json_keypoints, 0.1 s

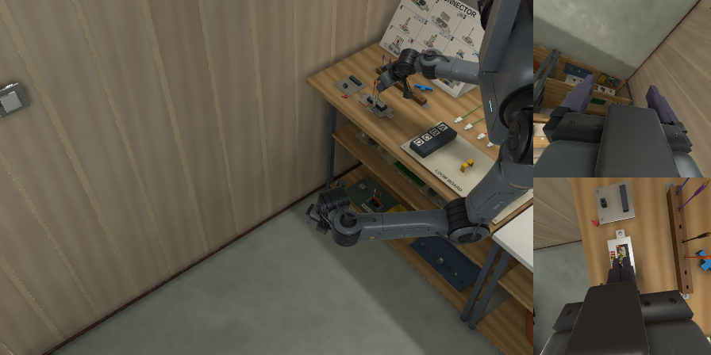R 281 -556 99, 33 -37 -87, -74 -67 0, 5. L 446 103 136, 10 -28 -95, 90 -39 21, 94. Base. Camera 424 1053 1496, 12 -63 -76, -99 -12 -6
{"right": {"points": [240.5, -511.7, 202.8, 289.9, -547.5, 98.7, 271.5, -564.2, 98.7]}, "left": {"points": [434.2, 136.5, 250.3, 497.1, 80.2, 147.7, 395.0, 125.0, 123.8]}, "base": [0.0, 0.0, 0.000]}

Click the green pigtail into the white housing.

{"right": {"points": [240.6, -511.8, 202.8, 294.7, -543.2, 98.7, 266.7, -568.6, 98.6]}, "left": {"points": [434.1, 136.5, 250.2, 497.1, 80.2, 147.6, 395.0, 125.0, 123.7]}, "base": [-0.1, -0.1, 0.000]}
